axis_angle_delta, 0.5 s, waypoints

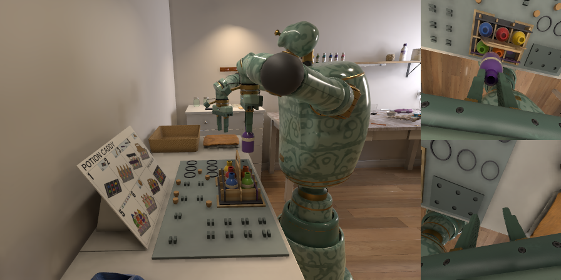R 398 -211 183, -1 0 -100, 57 -82 -1, 42. L 327 144 279, 0 1 -100, -1 -100 -1, 22. Base. Camera 470 970 496, -1 -95 -30, -100 1 -3

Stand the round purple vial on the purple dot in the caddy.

right position: 0.0 0.0 0.0
left position: -0.9 -7.5 -6.7; rotation: -0.91 0.42 -0.05 0.7; gripper: 0.0
base: 0.0 0.0 0.0
